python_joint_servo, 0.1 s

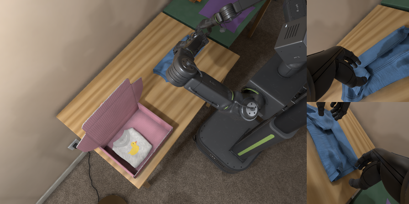R joints 117 42 -124 113 -105 39 -133, 522 -102 81, 0 0 -100, 83 55 0, 33, tips 12 17 104, 18 62 105, 3 62 105, -10 63 102, -23 64 92. L joints 121 26 -124 113 74 -65 101, 513 80 89, -7 -1 -100, -98 -19 7, 33, tips 12 -17 104, 18 -62 105, 3 -62 105, -11 -63 102, -24 -64 92. Torso joints 560. Base. Camera 65 682 1116, 31 -25 -92, -69 -72 -4
right.servo_j([2.044, 0.731, -2.165, 1.979, -1.839, 0.680, -2.319])
right.gripper.move(0.033)
right.move_thumb(0.012, 0.017, 0.104)
right.move_index(0.018, 0.062, 0.105)
right.move_middle(0.003, 0.062, 0.105)
right.move_ring(-0.010, 0.063, 0.102)
right.move_little(-0.023, 0.064, 0.092)
left.servo_j([2.108, 0.455, -2.157, 1.965, 1.290, -1.139, 1.755])
left.gripper.move(0.033)
left.move_thumb(0.012, -0.017, 0.104)
left.move_index(0.018, -0.062, 0.105)
left.move_middle(0.003, -0.062, 0.105)
left.move_ring(-0.011, -0.063, 0.102)
left.move_little(-0.024, -0.064, 0.092)
torso.move(0.560)
base.move(0.000, 0.000, 0.000)

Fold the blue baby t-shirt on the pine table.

right.servo_j([2.042, 0.736, -2.166, 1.987, -1.831, 0.669, -2.346])
right.move_middle(0.004, 0.063, 0.105)
left.servo_j([2.090, 0.458, -2.146, 1.923, 1.278, -1.074, 1.618])
left.gripper.move(0.034)
left.move_thumb(0.013, -0.016, 0.104)
left.move_middle(0.003, -0.063, 0.105)
